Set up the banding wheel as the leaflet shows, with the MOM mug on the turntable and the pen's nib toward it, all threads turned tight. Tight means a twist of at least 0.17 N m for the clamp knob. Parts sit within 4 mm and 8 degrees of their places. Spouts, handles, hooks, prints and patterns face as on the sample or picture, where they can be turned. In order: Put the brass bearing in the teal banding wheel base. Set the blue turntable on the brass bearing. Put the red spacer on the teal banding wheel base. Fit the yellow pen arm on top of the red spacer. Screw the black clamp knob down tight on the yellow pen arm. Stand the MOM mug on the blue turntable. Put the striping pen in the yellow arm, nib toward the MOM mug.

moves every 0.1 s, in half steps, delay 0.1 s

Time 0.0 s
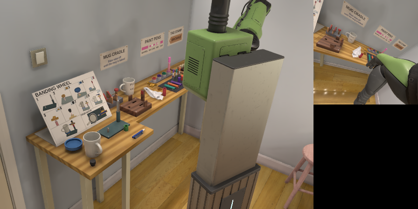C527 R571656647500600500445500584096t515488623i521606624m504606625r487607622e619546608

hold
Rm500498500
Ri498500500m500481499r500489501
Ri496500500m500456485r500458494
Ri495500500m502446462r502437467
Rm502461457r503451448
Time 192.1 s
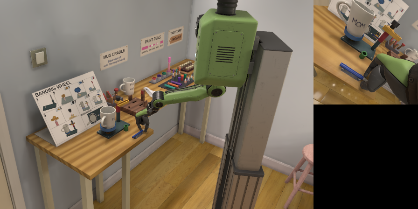C527 R491709590509599493419511557006t515531624i515562626m507543575r490540566e576632576

Rt500504500i501495500
Rt500504500i500495500
Rt500504500i500494500
Rt500503499i500495498m500500499
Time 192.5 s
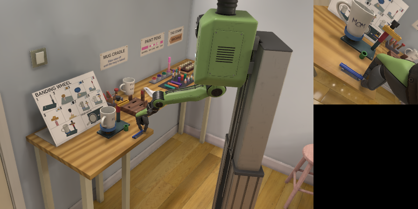C527 R491709590509599493419511557000t515535624i516557626m507543575r490540566e576632576

Rt501509497i502490496m500500497r500500498
Rt502515494i503485493r500500497
R499500498m500500497r500500497
Rt501515495i502484494m500500497r500500497
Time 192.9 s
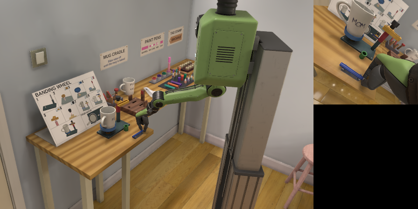C527 R491709591509599493419511557000t515537624i516555626m507543572r490540564e576632576

Ri502484494m500500497r500500497
R500488500m500500497r500500497
R500466500502504499500m500500497r500501497
R500438500502506499500
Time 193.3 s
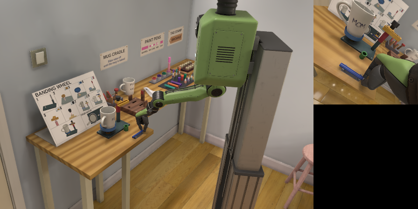C527 R491708590509599493419511558000t515537624i516555626m507543569r490540560e576632576

R499414498504506501500m500500497r500501498
R501400497504506501500
R501394497507508502500m500500497r500501498
R501396497507508502500
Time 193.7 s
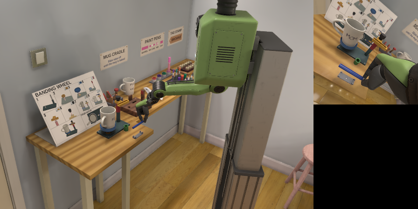C527 R491691590509600495422510561000t515537624i516554626m507544565r490541557e580629582

R499408498506508500500
R499436498504508501500m500501499r500501499
R499470498
hold
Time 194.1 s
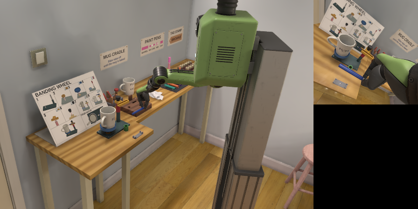C527 R491672590507600499425506566000t515537624i516554626m507544563r490542556e579625588

hold
hold
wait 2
R498502501
hold
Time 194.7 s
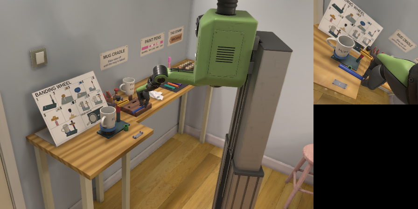C527 R491671590507600499426506567000t515537624i516554626m507545563r490543555e579625588

hold
R499500498
hold
B500500499
Rt503516495 B500500491
B500500477
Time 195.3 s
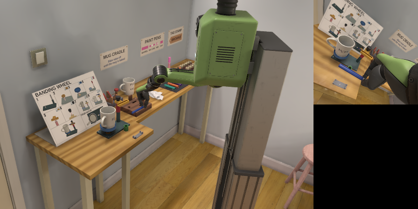C527 R491671590507600499426506567000t515537624i516554626m507545563r490543555e579625588

R503500501 B500500459
B500500445
B500500435
B500500431
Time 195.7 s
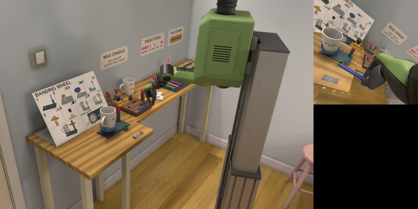C527 R503671600507600498435506576000t515537624i516555626m507545563r490543555e588625587

B500500430
B500500434
B500500443
B500500456
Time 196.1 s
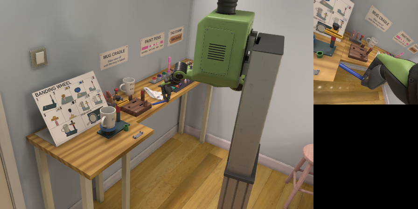C527 R524671612506600497451506587000t515537624i516555626m507545563r490543555e605625582

B499500472
B499500488
R497498499
hold
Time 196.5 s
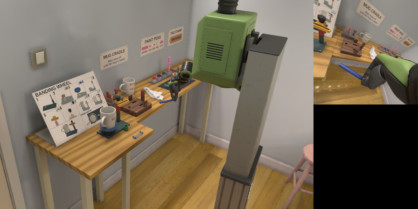C527 R532671615506600496458506590000t515537624i516555626m507545563r490543555e612625578

hold
hold
hold
R485502494499488492500
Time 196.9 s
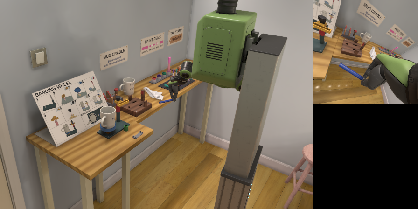C527 R531671614506600496458506590000t515537624i516555626m507545563r490543555e612625578

R471504489499476484500
R464504487500470481500
R466504486499468479500
R466504486497468480500
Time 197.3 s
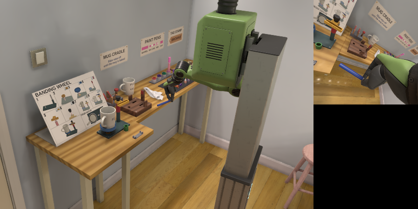C527 R526672612518598498444512582000t515537624i516555626m507545563r490543555e604630575

R468504488495468480500
R468504488495468480500
R468504488495468480500
R468504488494468483500
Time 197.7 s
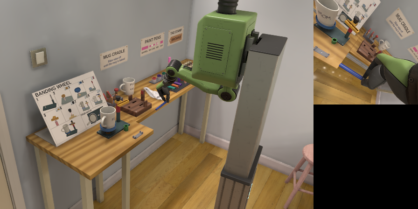C527 R520673610532595501429524566000t515537624i516555626m507545563r490543555e592635572

R470504487494468483500
R472504486492466484500
R472504486492466484500
R473504488492468484500
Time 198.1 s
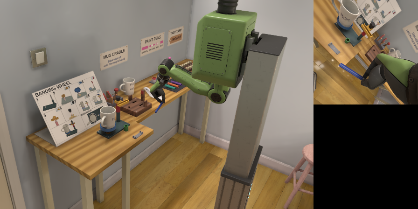C527 R514674608544590506419536546000t515537624i516555626m507545563r490543555e580637569

R475504487492468484500
R475504487491466486500
R475504487491466486500
R477504489491466486500
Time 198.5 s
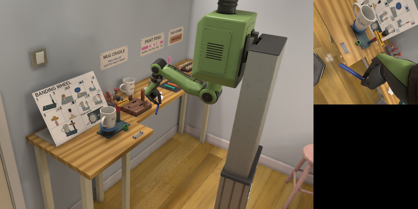C527 R509674605551585512415548523000t515537624i516555626m507545563r490543555e570638568

R477504489492466488500
R477502487492466488500
R477502487490466489500
R479504488490466491500
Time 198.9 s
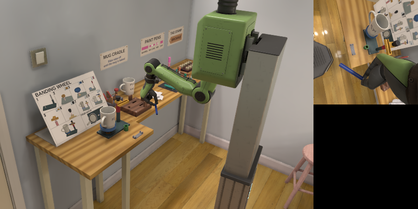C527 R504675603555581520418557498000t515537624i516555626m507545563r490543555e561637567

R479504488490466491500
R479502488490464491500
R477500489491464492500
R477500489491464492500
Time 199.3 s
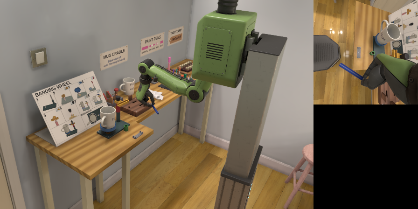C527 R500675601554579529426561473000t515537624i516555626m507545563r490543555e554636566

R479500488489466493500
R478500491489466493500
R478500491489464493500
R478500491489464493500
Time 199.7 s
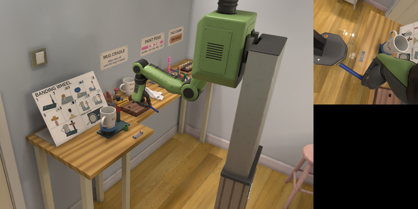C527 R495675600550578537439562451000t515537624i516555626m507545563r490543555e547634565

R478498491490466495500
R476498491490466495500
R477498493490464495500
R477498493490464495500t501515494
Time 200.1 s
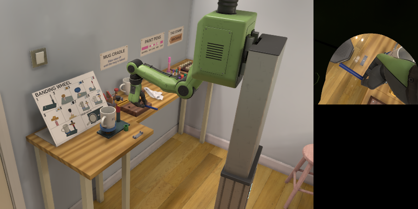C527 R490675598543579543457560432000t515537624i516555626m507545563r490543555e541631565

R477496493488464496500
R475496494488466496500
R475496494488466496500
R475496494488464496500
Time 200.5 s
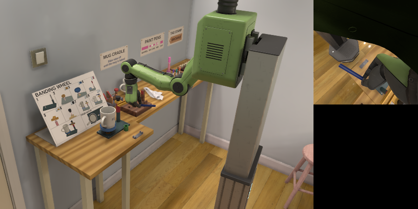C527 R484675597533582547479555419000t515537624i516555626m507545563r490543555e534628565

R473494496489464498500
R472494497489466498500
R472492497489466498500
R472492497487464498500
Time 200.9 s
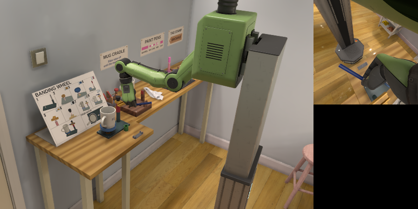C527 R478674597523585547503547412000t515537624i516555626m507545563r490543555e528624567

R472492497487464500500
R470492498487466500500
R468490500487466500500
R468490500487464500500
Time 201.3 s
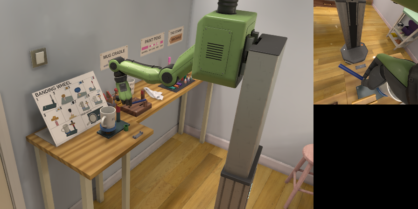C527 R471672596512589543526539412000t515537624i516555626m507545563r490543555e521618568

R468490500488464502500
R468490500488466502500
R468488500489466504500
R468488500489464506500
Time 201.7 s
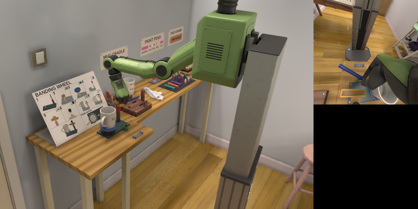C527 R464670596500593536549532418000t515537624i516555626m507545563r490543555e514611570

R468490500489464506500
R469494502489464506500
R469498502490466508500
R477510501494474508500
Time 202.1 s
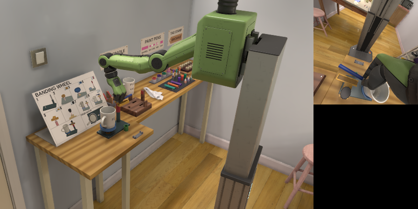C527 R457669596488596527567528432000t515537624i516555626m507545563r490543555e509603572

R485522501497484505500
R494518500499492503500
hold
Rt503515495
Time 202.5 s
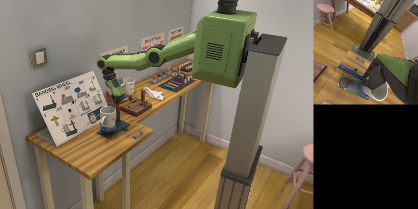C527 R454672596482596523574529439000t515537624i516555626m507545563r490543555e505597574

hold
hold
hold
R500506500501500508500
